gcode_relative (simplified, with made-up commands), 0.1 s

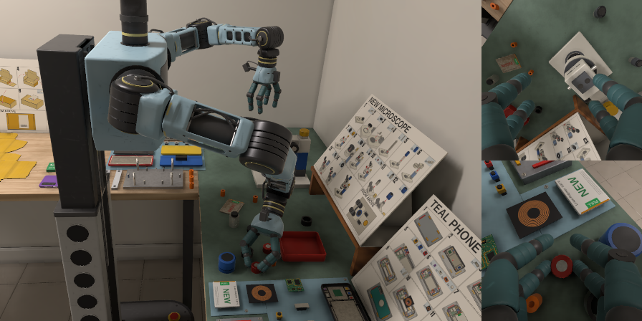R 357 -232 829, -35 -62 -70, -87 49 0, 17, tips 19 -17 131, 19 17 131, -19 19 132, -19 -19 132. L 434 241 1091, 1 0 -100, 70 71 0, 68, tips 19 43 131, 19 -42 131, -19 -42 131, -19 42 131. Base. Camera 169 -1008 1530, 14 88 -46, 99 -12 7

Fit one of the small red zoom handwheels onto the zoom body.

T1 G91 G1 X0.3 Y0.3 Z12.0 A0.0 B0.0 C0.0 S17.6
T2 G91 G1 X0.0 Y0.0 Z0.0 A0.0 B0.0 C0.0 S68.5
